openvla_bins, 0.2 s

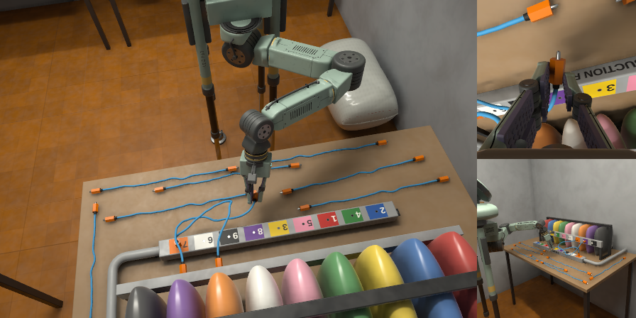R 51 109 1098, 2 80 60, 98 9 -15, 16. Base. Camera 1078, -5 -53 -85

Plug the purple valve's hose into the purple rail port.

130 136 122 85 118 136 0 128 128 128
